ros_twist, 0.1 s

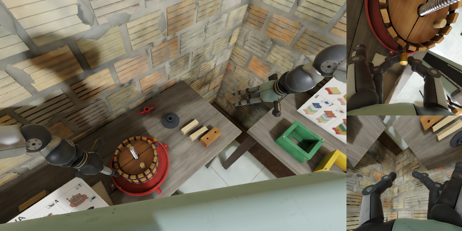R 502 -434 330, 42 -4 -91, 8 100 0, 34, tips 0 -27 145, 23 103 129, 0 25 146, -23 98 133. L 328 228 195, -3 -27 -96, -55 -80 25, 12, tips 0 15 145, 23 -86 142, 0 -15 146, -23 -81 144. Base. Camera 123 -10 871, 54 -8 -84, -15 -99 0

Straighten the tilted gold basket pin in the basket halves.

right_twist: {linear: {x: 0.000, y: 0.000, z: 0.000}, angular: {x: 0.00, y: 0.00, z: 0.00}}
right_gripper: {position: 0.035}
right_thumb: {thumb_x: 0.000, thumb_y: 0.000, thumb_z: 0.000}
right_index: {index_x: 0.000, index_y: 0.000, index_z: 0.000}
right_middle: {middle_x: 0.000, middle_y: 0.000, middle_z: 0.000}
right_ring: {ring_x: 0.000, ring_y: 0.000, ring_z: 0.000}
left_twist: {linear: {x: -0.008, y: 0.003, z: 0.073}, angular: {x: 0.61, y: 0.34, z: -0.04}}
left_gripper: {position: 0.000}
left_thumb: {thumb_x: 0.000, thumb_y: 0.000, thumb_z: 0.000}
left_index: {index_x: 0.000, index_y: 0.000, index_z: 0.000}
left_middle: {middle_x: 0.000, middle_y: 0.000, middle_z: 0.000}
left_ring: {ring_x: 0.000, ring_y: 0.000, ring_z: 0.000}
cmd_vel: {linear: {x: 0.000, y: 0.000}, angular: {z: 0.00}}
